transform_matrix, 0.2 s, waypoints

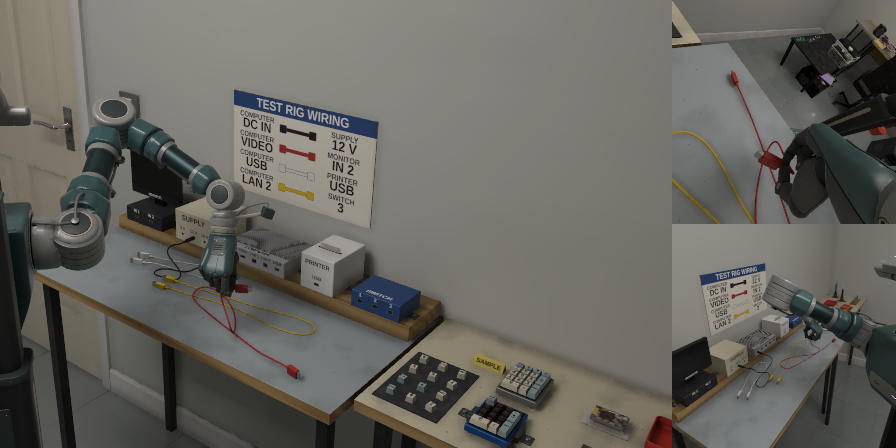R 109 -482 97, 20 -18 -96, -85 45 -27, 0, tips 17 39 106, 19 51 107, 7 45 62, -10 42 56, -22 42 51. Base. Camera -1357 -276 903, 88 -27 -39, -27 -96 5
matrix: -0.483 -0.852 0.204 0.109 -0.873 0.451 -0.185 -0.482 0.066 -0.267 -0.961 0.097; gripper: 0.000; thumb: 0.017 0.039 0.106; index: 0.019 0.051 0.107; middle: 0.007 0.045 0.062; ring: -0.010 0.042 0.056; little: -0.022 0.042 0.051
base: 0.000 0.000 0.000

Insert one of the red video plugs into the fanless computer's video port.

matrix: -0.325 -0.866 0.381 0.134 -0.944 0.271 -0.190 -0.471 0.061 -0.421 -0.905 0.097; thumb: 0.023 0.068 0.081; index: 0.027 0.024 0.081
